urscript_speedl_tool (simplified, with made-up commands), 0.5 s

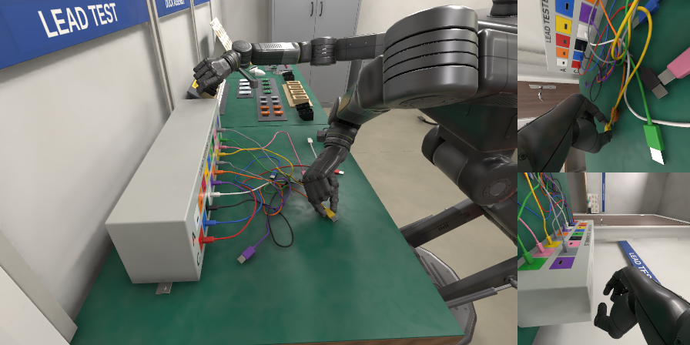R -195 258 813, -79 52 -32, 12 -38 -92, 6, tips 17 31 106, 18 62 108, 6 43 74, -10 40 66, -21 39 59. L 150 416 459, 26 80 -53, 92 -4 39, 2, tips 15 -35 124, 16 -60 126, 7 -44 68, -10 -40 60, -21 -40 55. Base. Camera 431, -1 56 83, 100 2 0

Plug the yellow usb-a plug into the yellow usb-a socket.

right: speedl(in_tool([0.000, 0.000, 0.000, 0.00, 0.00, 0.00]), a=5)
right: rq_move(239)
right: set_thumb([0.000, 0.000, 0.000])
right: set_index([0.000, 0.000, 0.000])
right: set_middle([0.000, 0.000, 0.000])
right: set_ring([0.000, 0.000, 0.000])
right: set_little([0.000, 0.000, 0.000])
left: speedl(in_tool([-0.016, 0.001, -0.022, 0.03, 0.00, -0.02]), a=5)
left: rq_move(255)
left: set_thumb([0.000, 0.006, 0.004])
left: set_index([-0.001, -0.005, 0.003])
left: set_middle([0.000, 0.000, -0.006])
left: set_ring([-0.001, -0.003, -0.006])
left: set_little([-0.001, -0.003, -0.004])
set_base([0.000, 0.000, 0.000])
